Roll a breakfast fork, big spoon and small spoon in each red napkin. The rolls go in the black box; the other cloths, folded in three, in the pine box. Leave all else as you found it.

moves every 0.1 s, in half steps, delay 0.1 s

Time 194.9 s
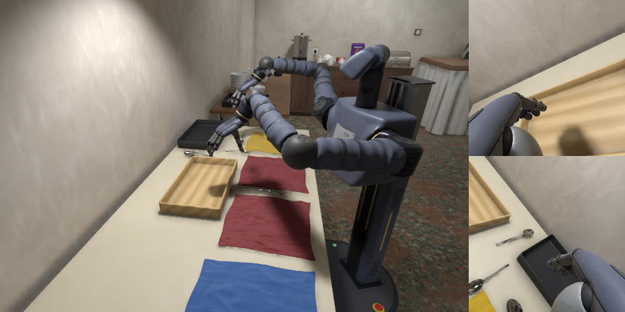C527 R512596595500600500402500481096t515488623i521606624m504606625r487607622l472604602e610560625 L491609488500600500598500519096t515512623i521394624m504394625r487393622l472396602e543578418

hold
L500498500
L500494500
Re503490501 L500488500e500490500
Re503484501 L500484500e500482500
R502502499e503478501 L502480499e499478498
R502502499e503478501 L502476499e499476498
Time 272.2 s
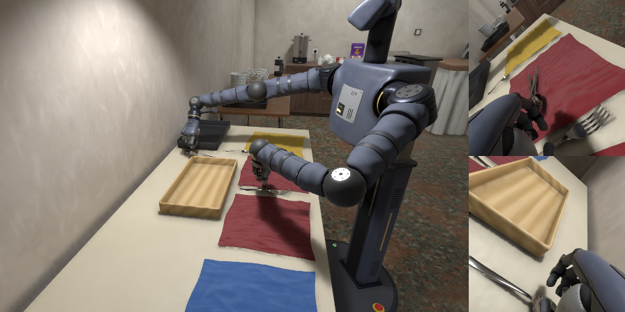C527 R449640562500600500479500402008t517530606i518564608m506543574r490540566l478539559e525573575 L528641480501600503483503402008t518470606i518437608m506457574r490460566l478461560e565588390

R507500496
hold
L501500502
hold
R502500499
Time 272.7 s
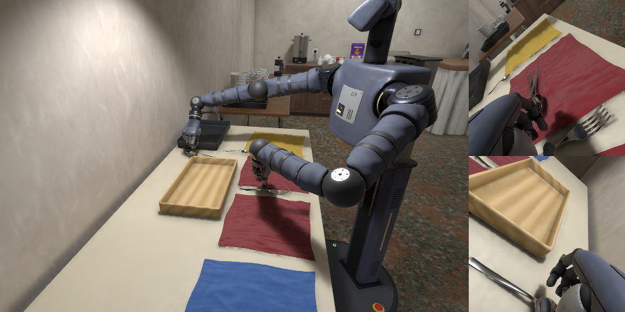C527 R450640562500600500478500402008t517530606i518564608m506543574r490540566l478539559e527573581 L529641481501600503483503402008t518470606i518437608m506457574r490460566l478461560e564588390

hold
hold
hold
R500510500e498510497 L500510500e500510500
R500526500e498526497 L500526500e500526500
R500540500e498540497 L500540500e500538500
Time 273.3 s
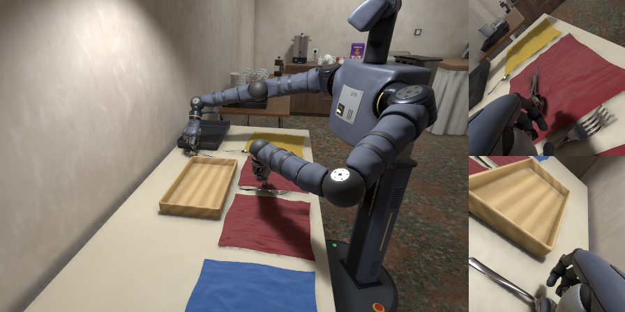C527 R450641562500600500478500402008t517530606i518564608m506543574r490540566l478539559e527574581 L529641481501600503483503402008t518470606i518437608m506457574r490460566l478461560e564589390

R500542500e498542497 L500544500e500542500
R500536500e499538498 L500536500e499538498
R500520500e499524503 L502520499e499524498
Re500510504
hold
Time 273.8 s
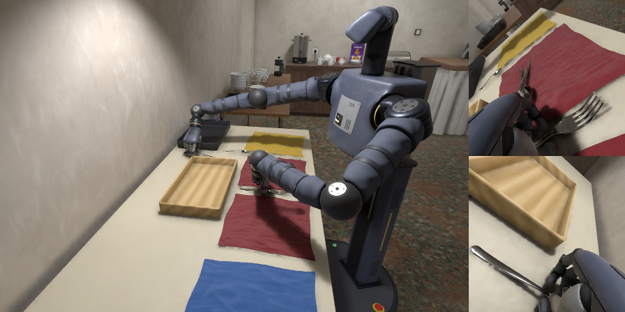C527 R450650561500600500479500402008t517530606i518564608m506543574r490540566l478539559e527584581 L529651481501600503483503402008t518470606i518437608m506457574r490460566l478461560e564598390

L500500500
hold
Rt500501500 Lt500499500i500501500
Rt500505500i500495500 Lt500495500i500505500
hold
Li500505500
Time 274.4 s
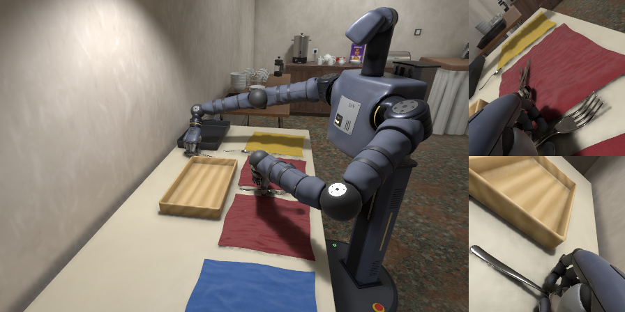C527 R450650561500600500479500402006t517532606i518563608m506543574r490540566l478539559e527584581 L529651481501600503483503402006t518469606i518438608m506457574r490460566l478461560e564598390

Ri500495500 Lt500498500i501505500
Rt500501500i500495500 Li501505500
Rt500501500i501495500 Lt500498500i501505500
Rt500502500i501495500 Lt500498500i500505500
Rt500499500i500499500 Lt500501500i500501500
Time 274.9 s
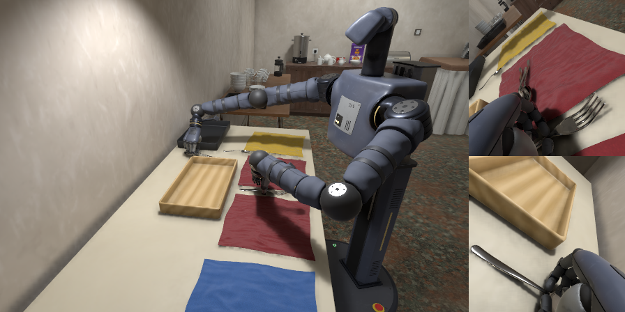C527 R450650561500600500479500402000t517536606i519555608m506543574r490540566l478539559e527584581 L529651481501600503483503402000t518464606i519445608m506457574r490460566l478461560e564598390

Rt500501498i500498498m500500499 Lt500499498i500502498m500500499r500500499l501499499
Rt501503497i501497497m500500497r500500497l501500497 Lt501497498i501503497m500500497r500500497l501500497
Rt501503498i501497498 Lt501496498i501504498
Rt501504499m500500497r500500497 Lm500500497r500500497l501500497
Ri500497499m500500497r500500497l501501498 Lm500500497r500500497l501500497
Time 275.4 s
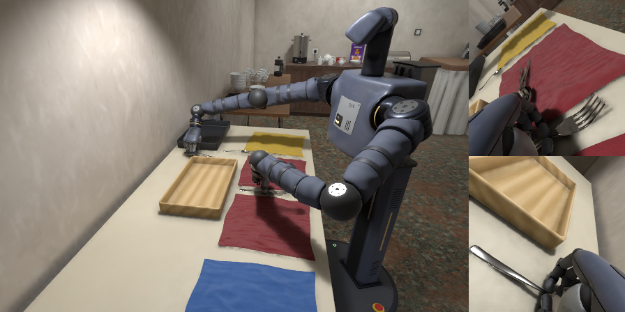C527 R450650561500600500478500402000t518536605i520553607m506544572r490540564l479539557e527584581 L529651481501600503483503402000t518464606i519447608m506457572r490460564l479461558e564598390

Rm500500497l501501498 Lm500500497
Rt500503499m500500497r500500497l500500498 Lt500496499m500500497r500500497l500500498
Rm500500497r500500497l500500498 L500500500
R500498500m500500497 L500498500m500500497r500499498l500499498
R500494500 L500494500
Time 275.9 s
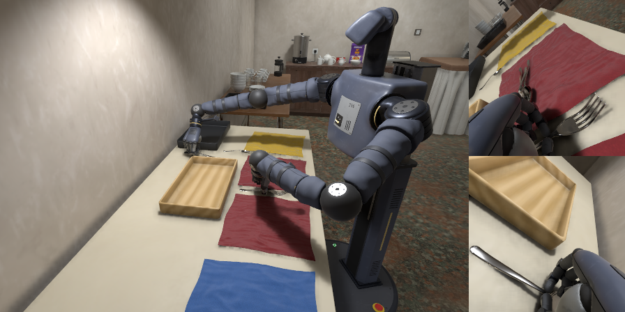C527 R450650561500600500479500402000t518537606i519553607m507544567r490540560l479540554e527584581 L529651481501600503483503402000t518464606i519447608m507457568r490460560l479461554e564598390

R500488500m500501498r500501499l500501499 L500488500
R500486500 L500484500m500499498r499499499l500499499
R502484499 L500484500
R502482499500498500500t500503499i500497499r500501499 L502484499
R500482500 L502484499r500499499l500499500
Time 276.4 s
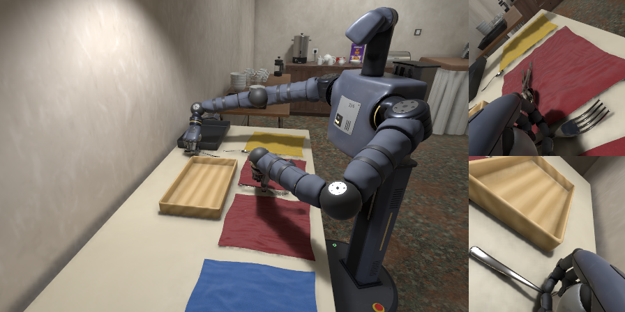C527 R450647561500600500479500402000t518537606i519553607m507545564r490541558l478541552e528583583 L529648481501600503483503402000t518463606i519447608m507456564r490459558l479459552e564597390

R500484500 L500484500
R500486500 L500484500
R500488500 L500488500
R500490500 L500492500
L500494500
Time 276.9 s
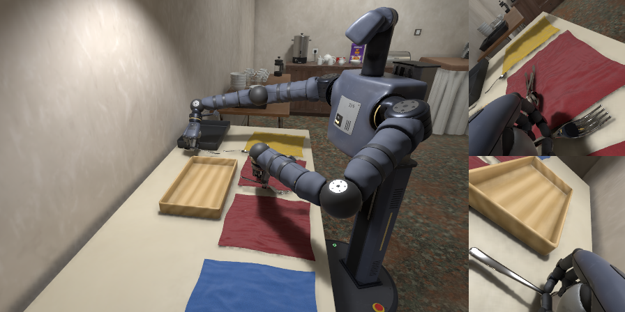C527 R450643561500600500479500402000t518537606i519552608m507545564r490542558l478541552e528581584 L529644481501600503483503402000t517463606i519447608m507456564r490458557l478459552e563595389

hold
hold
hold
R500492500 L500496500
R500480500e500478504 L500482500e499478498
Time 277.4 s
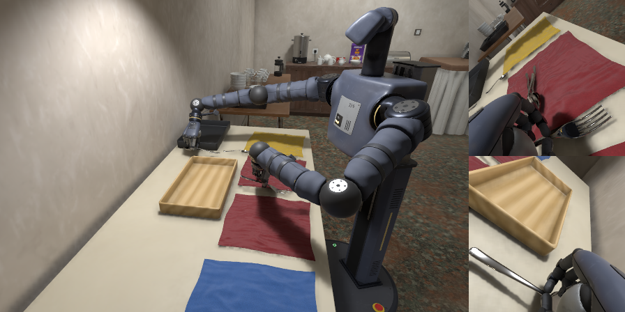C527 R450642562500600500479500402000t518537606i519552608m507545564r490542558l478541552e528580584 L529643481501600503483503402000t517463606i519447608m507456564r490458557l478459552e563595389

R500462500e501462506 L502462499e499462498
R503450501e501456506 L502450499e499456498
R503454501e502458503 L502454499e500460500
R500460500e500460500 L500460500e500460500
R499464498e500464500 L500464500e500462500
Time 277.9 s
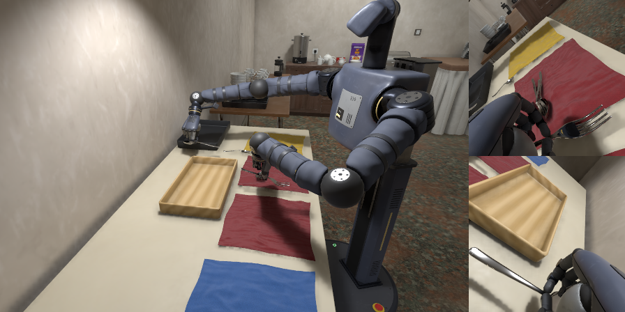C527 R450633562500600500479500402000t518537606i519552608m507545564r490542558l478541552e528572586 L529634480501600503483503402000t517463606i519447608m507456564r490458557l478459552e563586389

R500470500e501468497 L500472500e501468502
Re500478496 L500486500e504478502
hold
hold
L500500500
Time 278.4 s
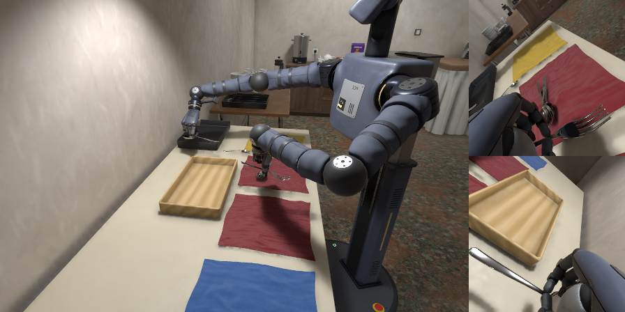C527 R450627562500600500479500402000t518537606i519552608m507545564r490542558l478541552e528565585 L529628481500600503483503402000t517463606i519447608m507456564r490458557l478459552e563579389

hold
R501498497500502500500 L501498497
R507498491500504500500 L501498490500498500500
R515498482500508500500 L498498478500494500500
R526498470500516500500 L494498459498490501500
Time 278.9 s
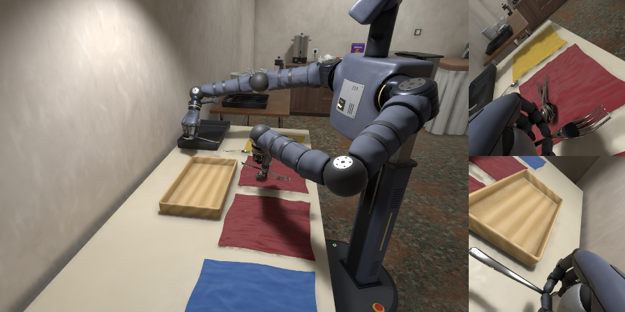C527 R450627561500600500478500402000t518537606i519552608m507545564r490542558l478541552e529565586 L528628480501600503483503401000t517463606i519447608m507456564r490458557l478459552e564579388

R535498458500522500500 L492498444498486501500
R542498449500524500500 L491498431498484501500
R544500445500524500500 L490500425500482500500
R544500445500526500500 L489500423499482498500
R544500445498526501500e524478532 L487500424497482499500
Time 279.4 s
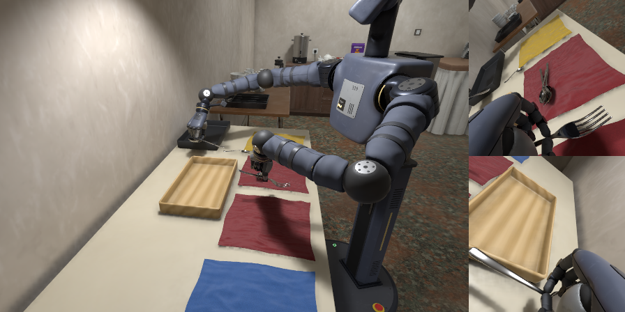C527 R459628550500600501460501408000t517537606i519552608m507545564r490542558l478541552e538564600 L526628465500600502496502400000t517463606i519447608m507456564r490458557l478459552e573578379

R544498445498526501500t501504498r500501500 L487498424497482499500
R544498445497526499500 L490500425497482499500e540482466
R544498445499526498500 L490500425497482499500e540480469
R543500444499526498500 L487500428498480501500e537482473
R540500443500526500500 L486500434498480501500
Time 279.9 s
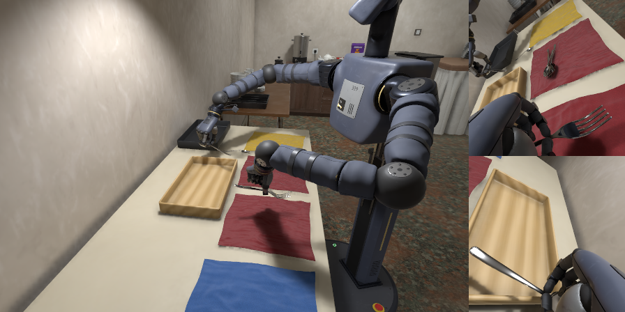C527 R471628536500600500440500420000t518537606i519552608m507545564r490542558l478541552e542558606 L523628444500600500513500401000t517463606i519447608m507456564r490458557l478459552e583574370

R539500444500526500500 L486500438498480501500
R535500442499524498500 L485500441500480500500
R531502439501524497500 L487502443500480500500
R529502440501524497500 L487502443500478500500
R528500439501522497500 L485502444500478500500
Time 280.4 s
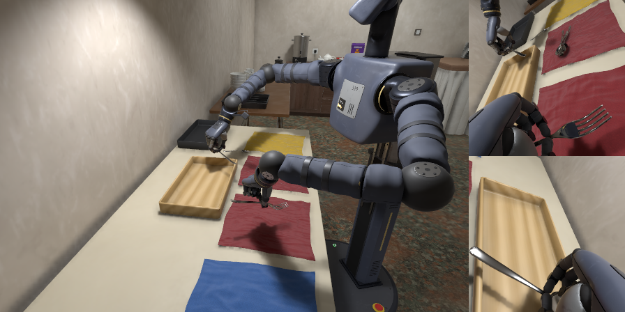C527 R481628520501600500424501436000t518537606i519552608m507545564r490542558l478541552e539559603 L519629428500600500531500405000t517463606i519447608m507456564r490458557l478459552e592571365

R530500438501522497500 L485502444500480500500
R530500438501524497500 L487502443500480500500
R530500438501524497500 L488502444500480500500
R530502438502522499500 L485502444498478501500
R531502439502522499500e469510441 L485502444498478501500
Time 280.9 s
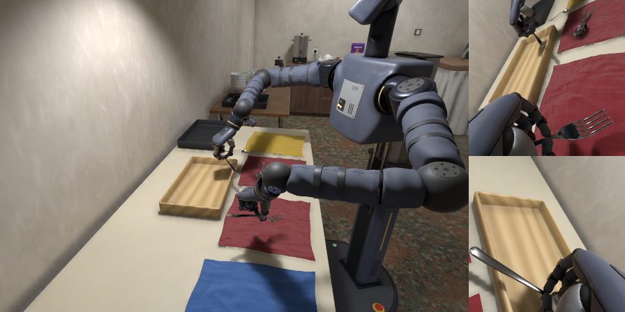C527 R488628504503600500412503453000t518537606i519552608m507545564r490542558l478541552e532563592 L515629413500600500549500413000t517463606i519447608m507456564r490458557l478459552e598570362

R529500440499522498500 L487502443500480500500
R528500439501522497500 L487502443500480500500
R530502438501522497500 L486502445500478500500e509490495
R530500438502522499500 L486500445500478500500
R529502440502522499500 L487500443500480500500
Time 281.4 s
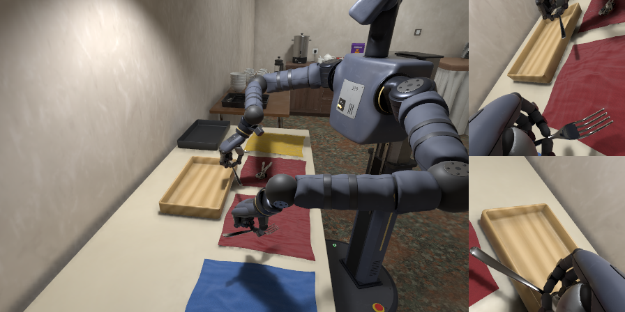C527 R496629487505600500404505472000t518537606i519552608m507545564r490542558l478541552e524567575 L512630398500600500565500424000t517463606i519447608m507456564r490458557l478459552e601568361

R531502439501522497500 L485502444500480500500
R531502439501524497500e490512422 L486502445498480501500
R530500438501522497500e493506418 L486502450498480501500t502497498
R528500439502522499500 L489500455500482500500
R529500440502522499500 L493500469500488500500
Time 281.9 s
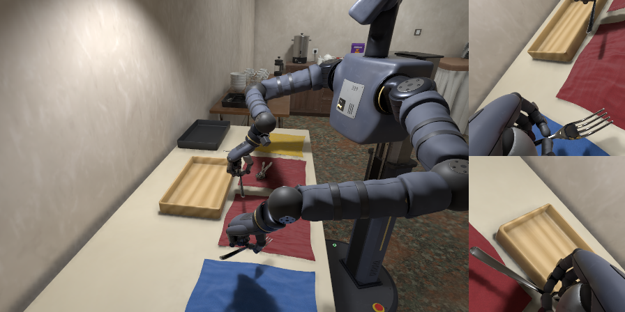C527 R504629471507600500401507493000t518537606i519552608m507545564r490542558l478541552e521571554 L508631383499600500578500438000t517463606i519447608m507456564r490458557l478459552e602567360

R531502439499522498500 L496500481500494500500
R529502440499522498500 L498500492
R529504443502520499500 L498500497
R526508450502516499500
R522516459500512500500e516508449 L501498497
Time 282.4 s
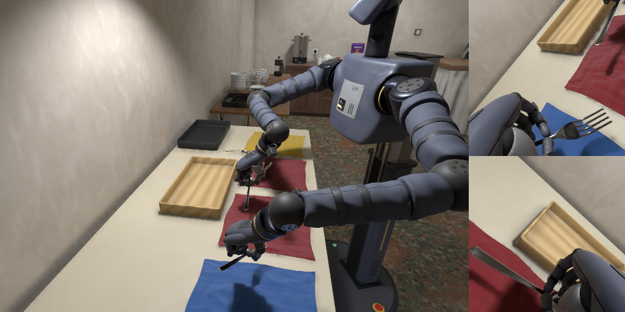C527 R512630455508600499401508513000t518537606i519552608m507545564r490542558l478541552e524576533 L506631378500600500582500443000t519464606i519447608m507456564r490458557l478459552e602567360

R517524471
R514530480
R513534483 L500500500
R512532481 L499500498
R512532481
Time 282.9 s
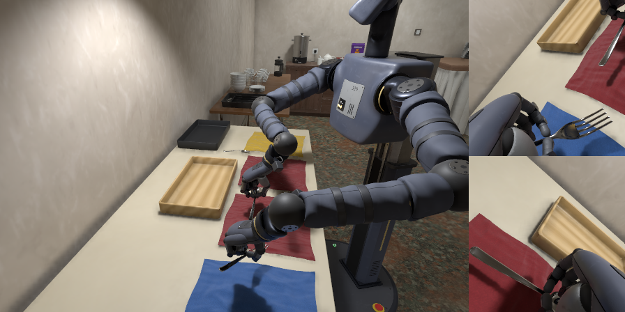C527 R517636447508600499402508518000t518537606i519552608m507545564r490542558l478541552e528579523 L506631377500600500582500443000t519464606i519447608m507456564r490458557l478459552e602567360

R511530484
R510522489 L500498500
R506512494
hold
hold
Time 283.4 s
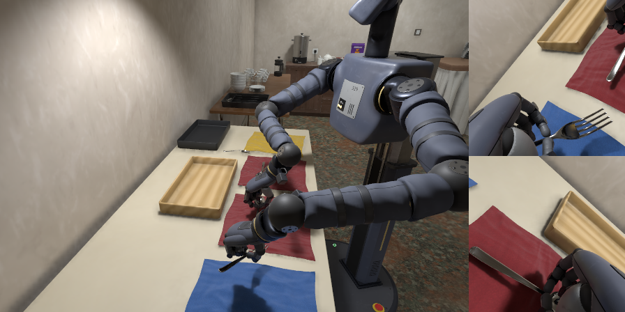C527 R519643443508600499402508518000t518537606i519552608m507545564r490542558l478541552e531583519 L506631377500600500582500443000t519464606i519447608m507456564r490458557l478459552e602567360

R500500500500502500500
R500502500
R500504500
R501506502
R501508502
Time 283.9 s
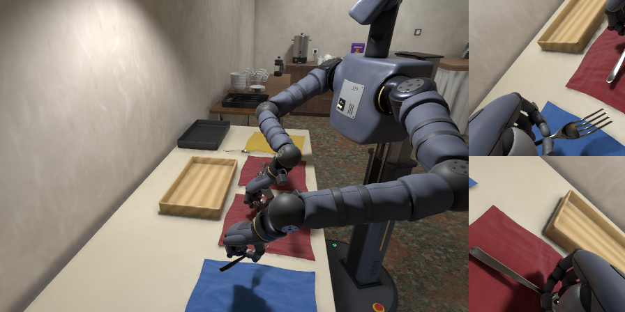C527 R519644443508600498402508519000t518537606i519552608m507545564r490542558l478541552e531583519 L506631377500600500582500443000t519464606i519447608m507456564r490458557l478459552e602567360

R501512502
R500512500
R500512500e508516502
R500510500e511522503
R501508502e509520504
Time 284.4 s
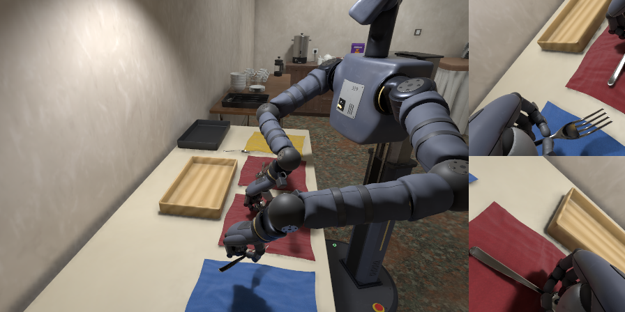C527 R520647443508600499402509519000t518537606i519552608m507545564r490542558l478541552e533585519 L506631377500600500582500443000t519464606i519447608m507456564r490458557l478459552e602567360

R500504500e508516502
R500502500
hold
hold
hold
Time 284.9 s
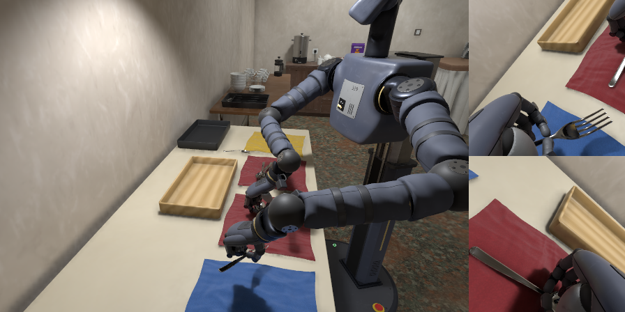C527 R520648443508600499402508519000t518537606i519552608m507545564r490542558l478541552e534589519 L506631377500600500582500443000t519464606i519447608m507456564r490458557l478459552e602567360

Rt500501500i500499500
Rt500499500i500501500
Rt500498500i500502500
Rt500496500i500504500
Rt500495501i499505500
Rt500494500i499509500m500499504r500498503l500499502
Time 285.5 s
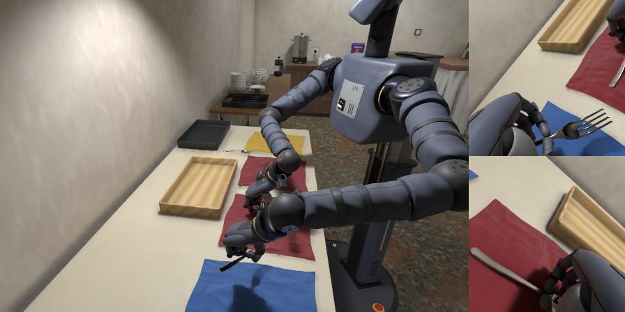C527 R520648443508600498402508519000t518535606i519554608m507545564r490542558l478541552e534589519 L506631377500600500582500443000t519464606i519447608m507456564r490458557l478459552e602567360

Rt500497500m500499507r500498504l501498503
Rm500499507r500498504l500499505
Rm500500505r500498503
Rm500500503r500499503l500500503
hold
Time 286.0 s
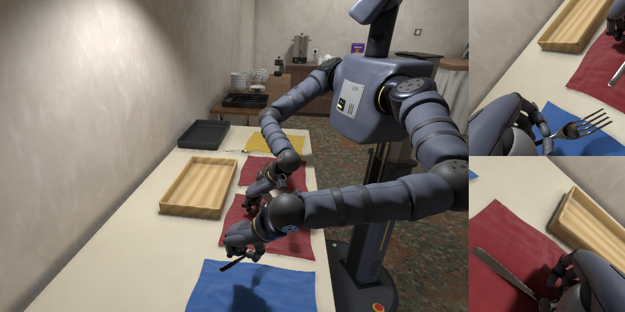C527 R520648443508600498402508519008t517530607i518563608m507543572r490540562l478539557e534589519 L506631377500600500582500443000t519464606i519447608m507456564r490458557l478459552e602567360

Rm500500501r500500502l501500502
hold
Rr500501501
Rr500501501
R498496501 Lt499497498
R498492501
R498484501 L501500502
R499478503
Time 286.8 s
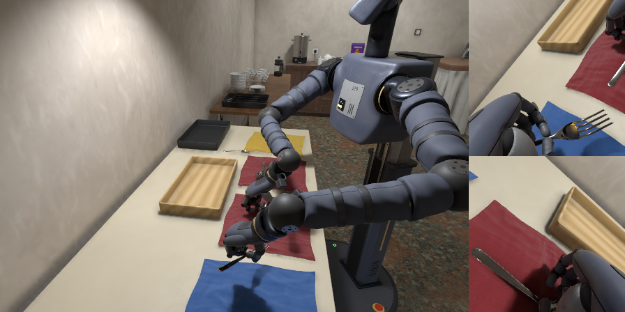C527 R519647443508600498402508519008t517530607i518563608m507543574r491540566l479539560e534588519 L506631377500600500582500443000t518464606i519447608m507456564r490458557l478459552e602567360

R499472505500498500500 L502500503
R498470513500496500500
R496470533500492500500
R494470552499486498500 L499498503
R492470568499482498500e469482580 L500498504
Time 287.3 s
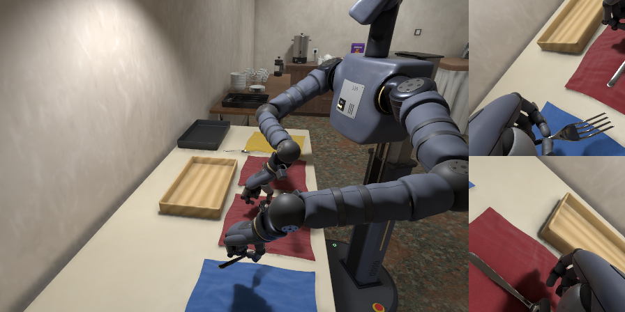C527 R519640446508600499402508516008t517530607i518563608m507543574r491540566l479539560e531586524 L507631377500600500582500443000t518464606i519447608m507456564r490458557l478459552e602567360

R491470578500480500500e469476589 L501498506
R490470581500478500500 L501500506500498500500
R493472581502476499500 L502500511500496500500
R491476582502476499500 L503500521502494499500
R491482582500474500500 L505500532501492497500
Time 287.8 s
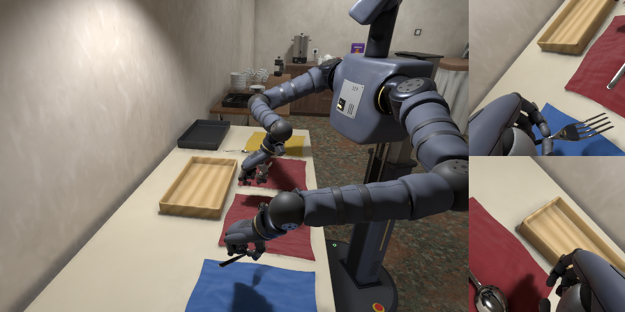C527 R516632466509600500400509497008t517530607i518563608m507543574r491540566l479539560e524581547 L507631379500600500583500444000t518464606i519447608m507456564r490458557l478459552e603567360

R490488581498472501500e504472607 L507502538502490496500
R490496581498470501500e512470609 L507502543502488496500
R491500582498468501500e524472609 L508502544503488498500
R490500581498468501500 L508500544503488498500
R488500582498468501500 L510502543502488496500
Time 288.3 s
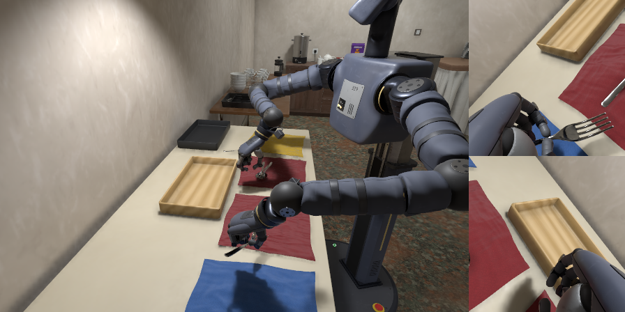C527 R514630488507600501405507470008t517530607i518563608m507543574r491540566l479539560e527574576 L508631389502600503587499452000t518464606i519447608m507456564r490458557l478459552e603567360

R490502583498468501500 L508502544502488496500
R490502583499468503500 L505502544503488498500
R490502581499468503500 L508502544503488498500
R490500581498466501500e559458579 L510502543502490496500
R490500581498466501500 L508502544502488496500e489498502
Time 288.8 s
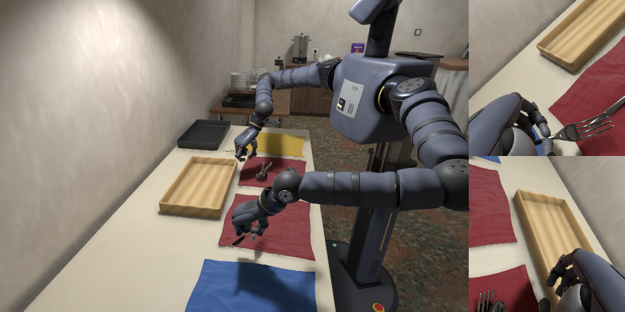C527 R511630510505600502417505444008t517530607i518563608m507543574r491540566l479539560e540567602 L510632401504600505592498462000t518464606i519447608m507456564r490458557l478459552e603567360

R488502582498468501500 L507502543502488496500
R490502583498468501500 L505502544503488498500
R491502582498466501500 L508504544505488497500
R490500581498466501500 L508504544504488495500
R490502581498468501500 L507502543502488496500
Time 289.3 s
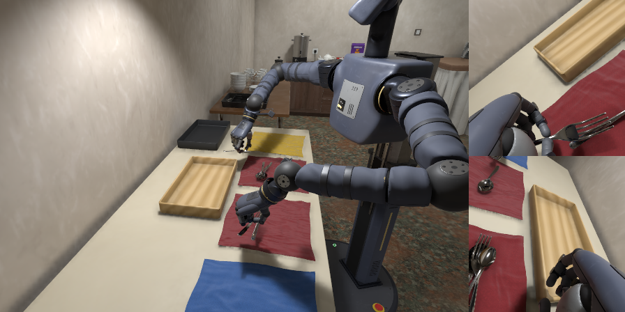C527 R508630531503600502438503422008t517530607i518563608m507543574r491540566l479539560e556558618 L512633412507599509596496472000t518464606i519447608m507456564r490458557l478459552e600568361

R488502582499468503500 L507502543502488496500
R488502582499466503500 L509502541502490496500
R490500581498466501500 L509504541502492499500
R491502578498466501500 L507506538502494499500
R493504574498468501500 L508508533
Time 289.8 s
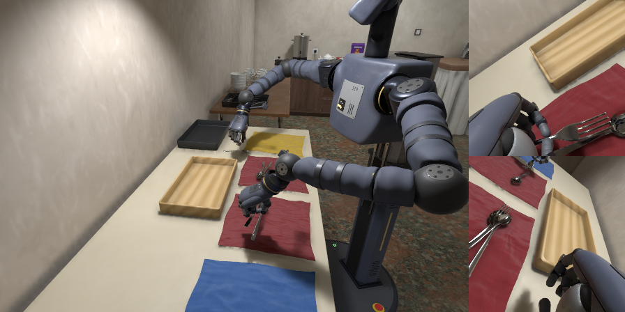C527 R505631553501600501463501407008t517530607i518563608m507543574r491540566l479539560e567555624 L515634424508599512598494481000t518464606i519447608m507456564r490458557l478459552e596572363

R495512561498476501500 L507506531
R494520548498484501500 L508508528
R497528534500490500500 L509508530
R498532524 L509510530
R499534517 L508508528
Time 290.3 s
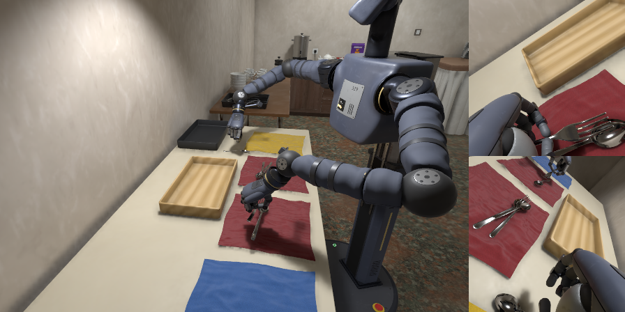C527 R504635568500600499482499402008t517530607i518563608m507543574r491540566l479539560e569555625 L517636432509599513598493482000t518464606i519447608m507456564r490458557l478459552e593575365

R499532514 L506506525
R501524509 L504504519
R500516507 L503504512
L501502506
Lt501496499
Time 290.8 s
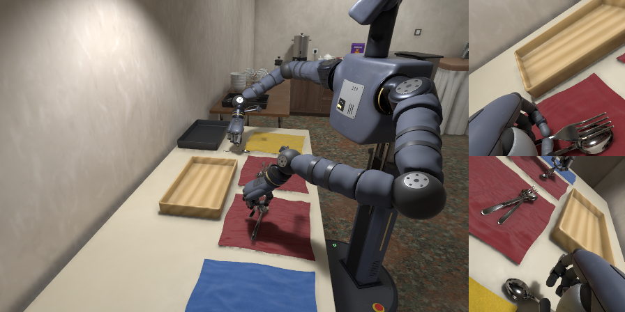C527 R503642572501600500482500402008t517530607i518563608m507543574r491540566l479539560e568557624 L518637438509599512598493482000t518464606i519447608m507456564r490458557l478459552e591578367

L502500499
hold
hold
hold
R500502500 L500502500
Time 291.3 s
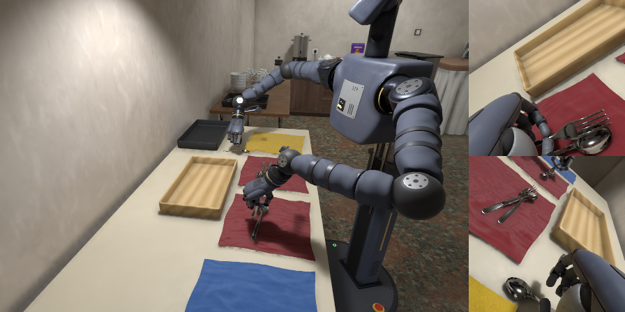C527 R503642572500600500482500402008t517530607i518563608m507543574r491540566l479539560e568557624 L518638438509599513598493482000t518463607i519447608m507456564r490458557l478459552e591578367

R500504500 L503504501
R500508500 L507508500501500502500
R500512500 L510512501500500504500
R502514499e491498496 L509514499500500504500
R502514499 L507514500500500504500
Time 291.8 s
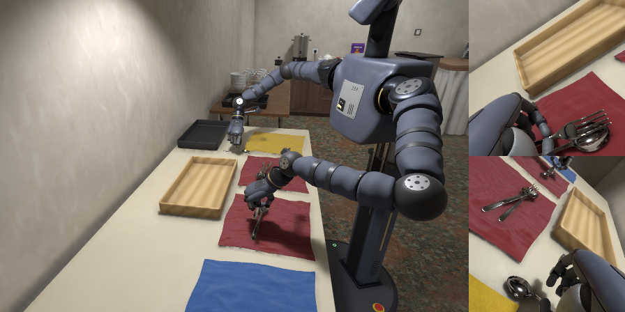C527 R503644572500600500482500402008t517530607i518563608m507543574r491540566l479539560e567558624 L519639438507599513598495482000t518463607i519447608m507456564r490458557l478459552e592579367

R500514500 L504514500
R500516500 L503516501
R500514500 L501514502
R500514500 L500514500
R500514500 L500512500e497500502
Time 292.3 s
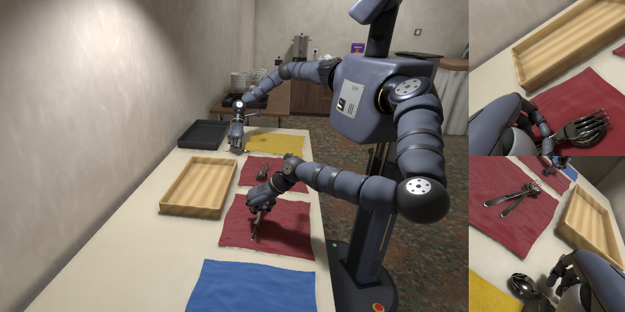C527 R503648572501600500482500402008t517530607i518563608m507543574r491540566l479539560e565558623 L520643438506599513598497482000t518463607i519447608m507456564r490458557l478459552e594581367

R500512500 L500512500e496498500
R500508500 L500508500
R500506500 L500504500
L500502500
hold
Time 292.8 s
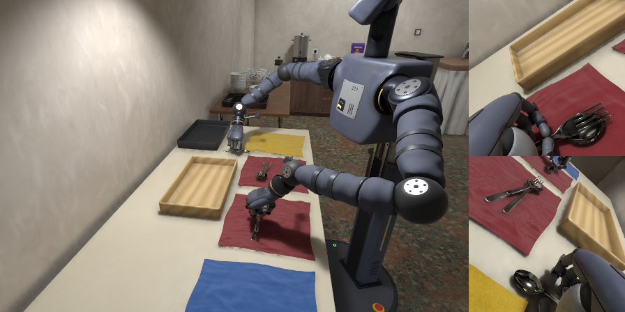C527 R503651572501600500482500402008t517530607i518563608m507543574r491540566l479539560e565559622 L520646438506599513598497482000t518463607i520448608m507456564r490458557l478459552e593581368

hold
Lt501496497
hold
Rt500504500i500496500 Lt501497498i500502499
Rt500505500i500495500 Lt500499500i500501500
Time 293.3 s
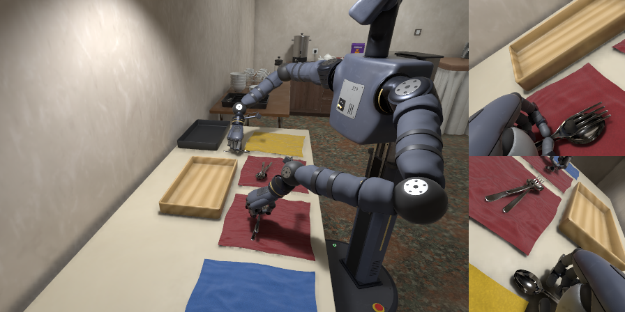C527 R503651572500600500482500402008t517530607i518563608m507543574r491540566l479539560e565560622 L520646438506599513598497482000t518463607i520448608m507456564r490458557l478459552e593581368

Ri500495500 Lt500501500i500499500
Ri501495500 Lt500502500i500498500
Rt500501500i501495500 Lt500504500i500496500
Rt500501500i501495500 Lt500505500i500495500
Rt500502500i500495500 Lt500505500i499491500m500501505r500501504l500501502
